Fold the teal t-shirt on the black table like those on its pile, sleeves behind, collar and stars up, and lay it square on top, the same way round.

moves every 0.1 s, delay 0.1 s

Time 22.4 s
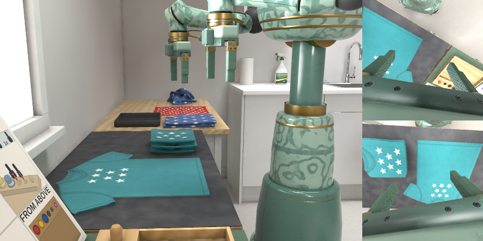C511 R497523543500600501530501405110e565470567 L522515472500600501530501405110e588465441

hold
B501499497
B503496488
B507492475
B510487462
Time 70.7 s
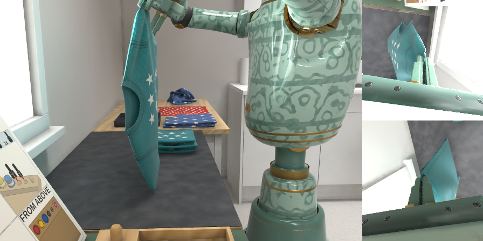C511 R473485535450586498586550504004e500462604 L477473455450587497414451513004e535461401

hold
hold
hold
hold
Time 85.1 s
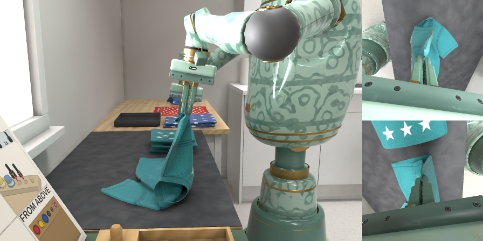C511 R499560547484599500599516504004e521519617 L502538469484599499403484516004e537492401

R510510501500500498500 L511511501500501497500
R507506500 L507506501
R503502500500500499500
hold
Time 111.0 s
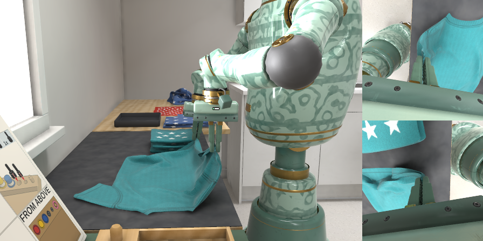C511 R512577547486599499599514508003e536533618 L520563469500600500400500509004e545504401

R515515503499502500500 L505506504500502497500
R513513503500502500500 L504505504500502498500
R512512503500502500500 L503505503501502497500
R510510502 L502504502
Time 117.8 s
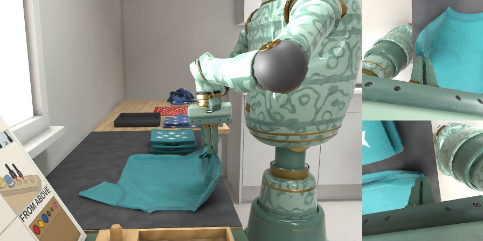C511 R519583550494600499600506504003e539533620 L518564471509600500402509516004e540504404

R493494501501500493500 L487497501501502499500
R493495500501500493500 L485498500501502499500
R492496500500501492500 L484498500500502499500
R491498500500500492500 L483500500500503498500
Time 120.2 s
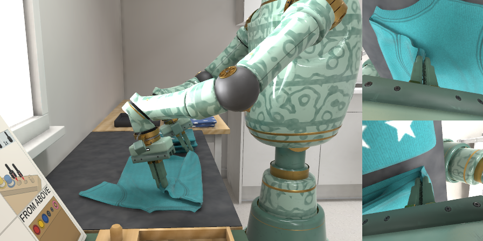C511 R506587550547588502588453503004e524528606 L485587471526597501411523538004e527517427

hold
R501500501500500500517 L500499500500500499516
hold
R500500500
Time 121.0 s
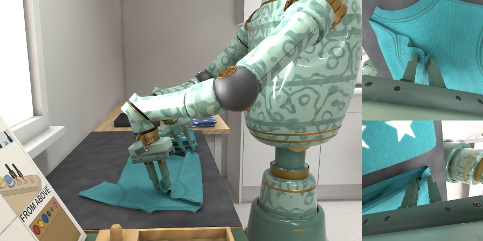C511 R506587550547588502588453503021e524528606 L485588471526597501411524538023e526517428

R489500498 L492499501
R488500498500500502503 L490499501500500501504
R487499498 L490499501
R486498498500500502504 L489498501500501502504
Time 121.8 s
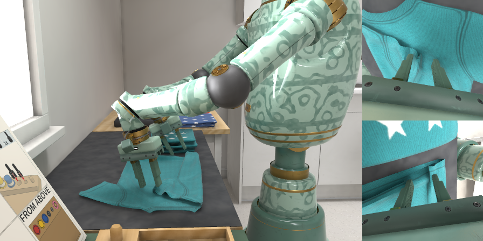C511 R494586549541591502591459503040e520526601 L475586472522598501410520539040e522516433

R484489499499500509500 L485488501500500505500
R484486500500500509505e499497503 L485485501500500505505
R484485500500500509500 L484484500499500505500
R485486500500500509500 L483486500499500505500
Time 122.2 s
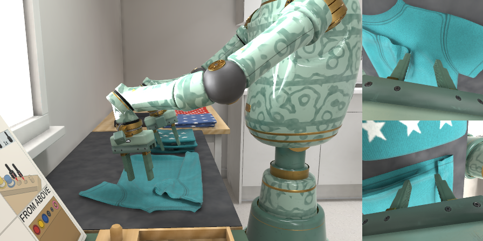C511 R487581549529596501596471504050e519524602 L469581472516599501409514539050e520513433

R484488500500500510500 L483488501500500506500
R484490500499500510500 L483490501500500506500
R484492500499500510500 L484491501500500505500
R485492501500500510500 L484492501500500505500
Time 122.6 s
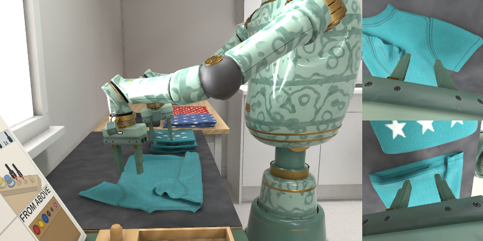C511 R480577548515599500599485504050e518523604 L461576472508600500408507539050e518511435

R486493501500500509500 L484493500500500505500
R488494501500500508500 L486495500500500504500
R490496501500500507500 L488496500500500503500
R491497501500500506500 L489496501500500503500
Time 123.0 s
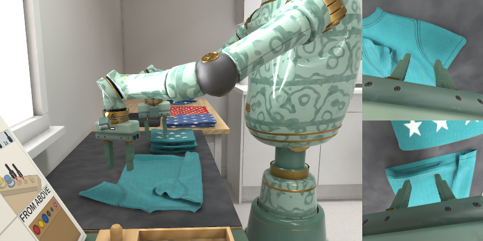C511 R475574549503600501600497504050e518523605 L455574472503600500408502539050e517510437

R495498500 L493497500
hold
R500499500
hold
hold
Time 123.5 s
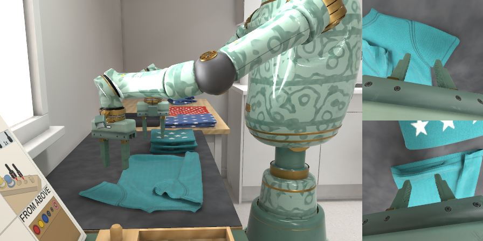C511 R473574549500600500600499504050e518523605 L453574472501600500408501539050e516509437

B503500500
B508500500
B513500500
B517500499
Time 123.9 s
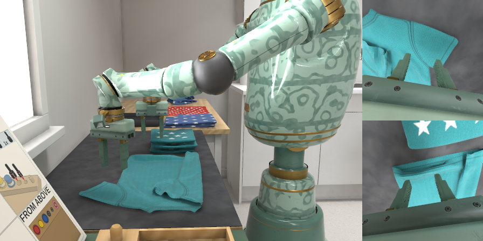C511 R471574549500600500600500504050e515523605 L451574472501600500408501539050e513509437

R500500500 B521500499
B523500499
B523500500
B522500500
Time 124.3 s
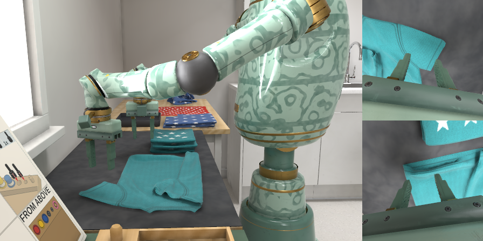C511 R462574549501600500600499504050e507523605 L441574472501600500408501539050e504509437

B519500500
B515500499
B510500499
B506500500
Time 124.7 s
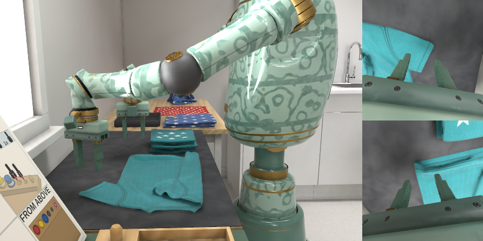C511 R455574549501600500600499504050e500523605 L435574472501600500408501539050e497509437

hold
hold
hold
R500504499500500500496 L500504501500501500496
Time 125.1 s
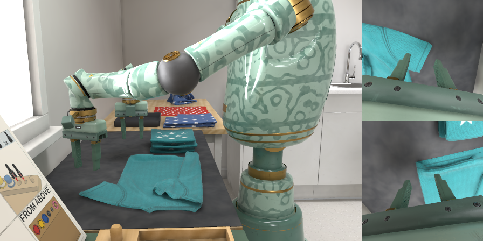C511 R455574549501600500600499504050e500523604 L434574472501600500408501539050e497509437

R500509498500500500492 L500509501500501500492
R500513497 L500512502500501500500
R499514497 L499513503500502501500
R499515498 L499515503
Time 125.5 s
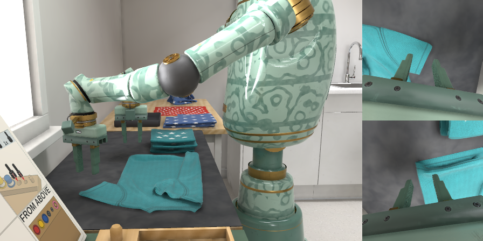C511 R454580547501600501600499504042e500525602 L434579473500600500409500541042e497511439

R499515498 L500516502500502500500
R499515498500500501500 L500515502500502500500
R500515498 L500514502500502501500
R501515499 L500513501500502501500
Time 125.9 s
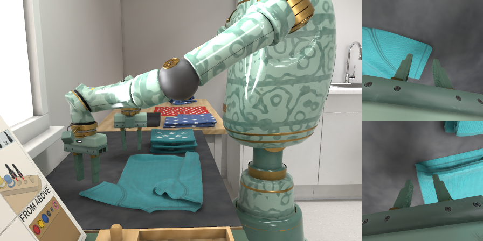C511 R454585547500600501600500504042e502527600 L434585474500600500410500543042e497513443

R500514499 L500512501
R500512500499500501500 L500511501
R500510500 L500510501
R500509501 L501509501
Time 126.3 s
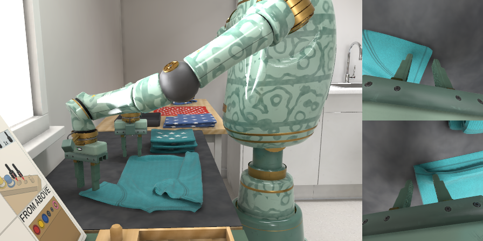C511 R454591547500600500600500504042e503528599 L433590474500600500410500545042e497515446

R501508501 L500507500
R501506501 L500505499
R500505501 L500504500
hold
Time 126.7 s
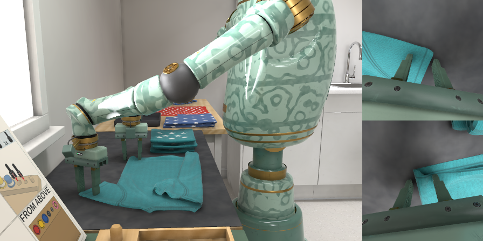C511 R454593547500600500600500504042e504529599 L433593474500600500410500544042e497516447

hold
L500501500500501500500
hold
hold
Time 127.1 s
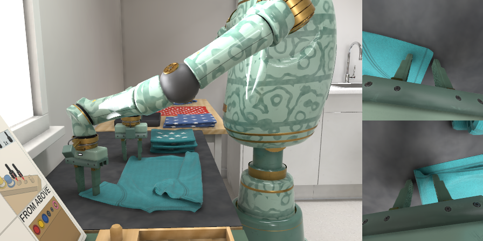C511 R454593547500600500600500504042e504529598 L433593474500600500411500545042e497516447

R501502501500500500496 L501501500500500500496
R501502501500500500492 L501501500500500500492
R501502501 L501501499
R501502501500500501496 L501501499500500500496
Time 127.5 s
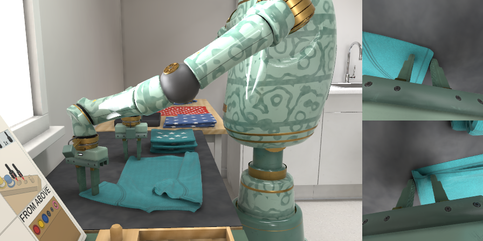C511 R454593547500600500600500504034e504529599 L434593474500600500411500545034e497516447

R502502501 L502501499
R502502501501500500496 L502501499500500500495
L502501499
R502502500500500500496 L502502499500499500496
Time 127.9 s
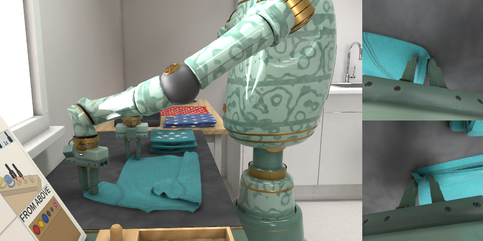C511 R455593547500600500600500504022e504529599 L434593474500600500411500545021e498516446

hold
R502502500500500500496 L502502499500500500496
R502502500 L503502499
R502502500500500500495 L502502499500500500496
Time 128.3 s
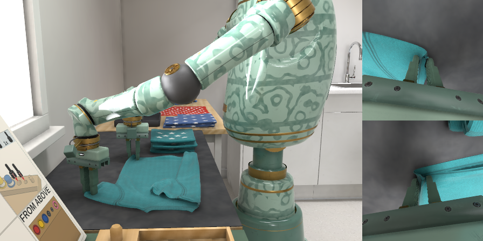C511 R455593547500600500600500504017e504529599 L435593474500600500411500545017e498516446

R503502501 L502502499
R502502501500500500497 L502502499500500500497
R502502500 L503502499
R502502500500500500497 L503502499500500500497
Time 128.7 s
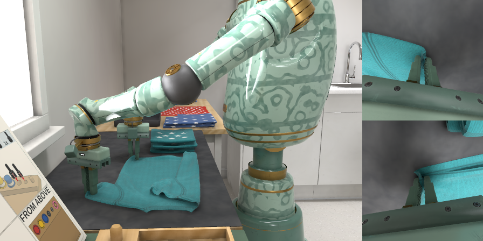C511 R456593547500600500600500504009e504529600 L435593473500600500411500545010e498516445

R503502500
L502502499500500500495
R503502501 L503502499
hold
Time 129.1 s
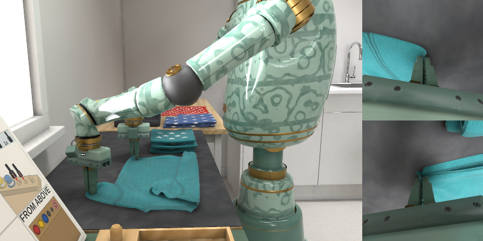C511 R456593547500600500600500504004e505530600 L436593473500600500411500545003e499517444

hold
hold
R502499500500500500500 L503497499500499500500
R503496500500500501500 L504492498500498500500
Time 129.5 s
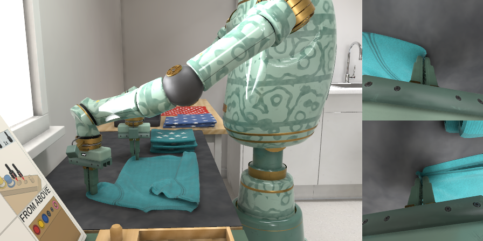C511 R456593547500600500600500504004e505530600 L436592473500600500411500545003e499517443

R503493500 L504487499500497501500
R503491501500500502500 L505485500500497501500
R503490501500500502500 L506484500500497501500
R503491500500500502500 L507483499500496501500
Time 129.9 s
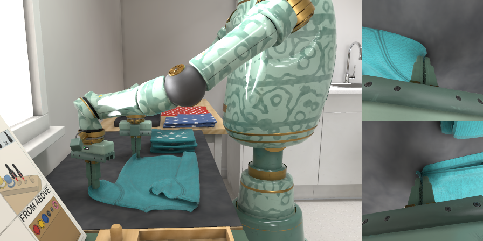C511 R458589547497600500600503504004e505530603 L439586473498600500409498540003e501516437

R504490499500500502500 L509482500500496501500
R504490500 L510483500500496501500
R505491501500500502500 L511483499500496502500
R505492500500500502500 L512483500500495502500
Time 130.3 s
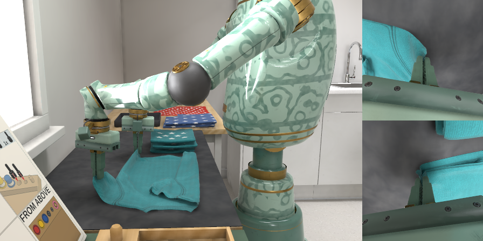C511 R459586547494600500600506504004e506529605 L442579472495600500407496536003e503514431

R507493500500500503500 L515483500501494502500
R508493500500500504500 L517482500501492502500
R509494501500500504500 L520481500501491502500
R509493500500500504500 L523481500501491502500
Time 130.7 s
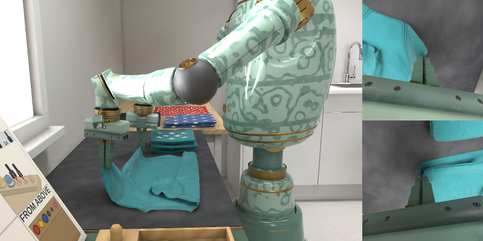C511 R462583547489599500599511504004e508529608 L449572472492600500404492526003e506512423

R510494500500500504500 L525482500501491502500
R511495500500500504500 L527484500501491502500
R511496500500500504500 L528486501501491502500
R511496501500500504500 L528489501501490502500
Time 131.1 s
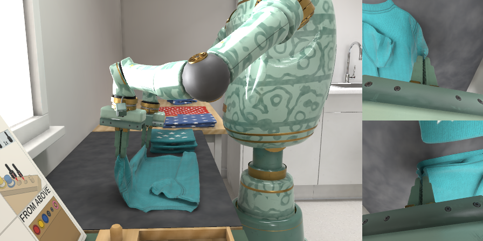C511 R466581547483599499598517504004e510530611 L460565473488599500402488513003e511510415

R511498501500500505500 L527494500501490502500
R512500500500500505500 L527499500501490502500
R512501500500500505500 L527502500501490502500
R512501500500500505500 L527504500502489502500
